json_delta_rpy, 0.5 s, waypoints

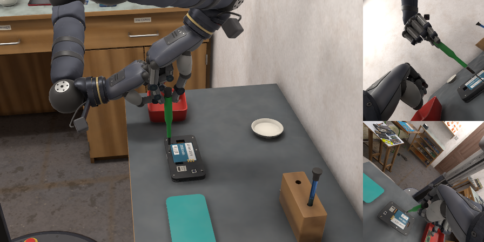R 429 -91 1024, -2 2 -100, -95 -31 1, 1, tips 16 37 124, 16 61 125, 7 45 63, -10 43 56, -22 42 51. L 419 21 961, 83 26 -49, -51 2 -86, 0, tips 21 -44 81, 17 -48 124, 6 -44 74, -10 -40 66, -23 -38 60. Base. Camera 509 -868 1489, -6 83 -56, 100 7 -1

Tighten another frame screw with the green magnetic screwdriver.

{"right": {"position": {"x": -0.7, "y": 1.2, "z": -0.8}, "grip": 0.00, "thumb": {"thumb_x": 2.7, "thumb_y": 19.0, "thumb_z": -7.1}, "index": {"index_x": 2.8, "index_y": -17.2, "index_z": -6.2}, "middle": {"middle_x": 0.0, "middle_y": 0.1, "middle_z": 0.0}, "ring": {"ring_x": -0.2, "ring_y": -0.6, "ring_z": -0.4}, "little": {"little_x": 0.6, "little_y": -0.7, "little_z": 0.6}}, "left": {"position": {"x": -0.1, "y": 0.1, "z": 0.0}, "thumb": {"thumb_x": -0.1, "thumb_y": 0.1, "thumb_z": -0.1}, "index": {"index_x": -0.4, "index_y": 0.2, "index_z": 0.6}, "middle": {"middle_x": -0.1, "middle_y": -0.2, "middle_z": 0.7}, "ring": {"ring_x": 0.3, "ring_y": 0.1, "ring_z": -0.3}, "little": {"little_x": 0.0, "little_y": 0.0, "little_z": -0.1}}, "base": {"forward": 0.2, "left": -0.1, "turn_left": 0.0}}
